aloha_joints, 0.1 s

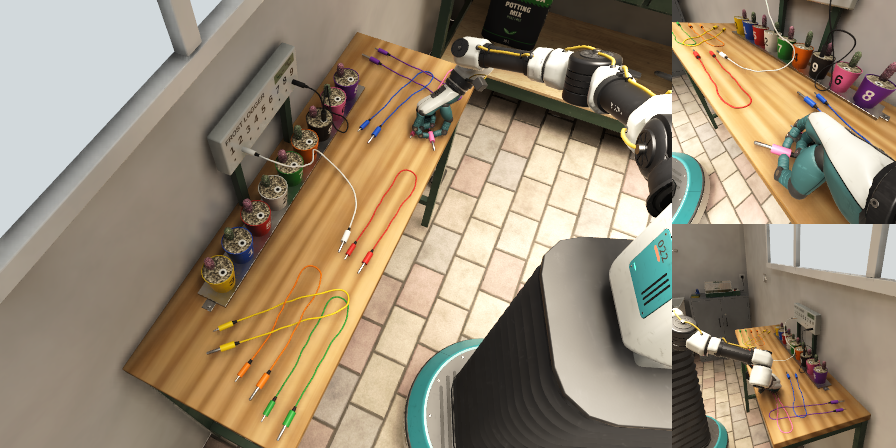R joints -5 63 52 120 -65 -54, 292 -581 -3, -5 45 -89, 99 13 0, 0, tips 17 36 105, 19 59 107, 7 43 65, -10 41 58, -21 40 53. Torso joints 429. Base. Camera 468 318 1064, 4 -50 -86, -100 -7 -1
[-0.082, 1.108, 0.900, 2.093, -1.135, -0.943, 0.00, 0.017, 0.036, 0.105, 0.019, 0.059, 0.107, 0.007, 0.043, 0.065, -0.010, 0.041, 0.058, -0.021, 0.040, 0.053, 0.429, 0.000, 0.000, 0.000]

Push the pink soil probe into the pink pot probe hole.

[-0.075, 1.101, 0.891, 2.084, -1.140, -0.943, 0.00, 0.021, 0.057, 0.092, 0.023, 0.037, 0.092, 0.007, 0.043, 0.064, -0.010, 0.041, 0.057, -0.021, 0.041, 0.052, 0.429, 0.000, 0.000, 0.000]
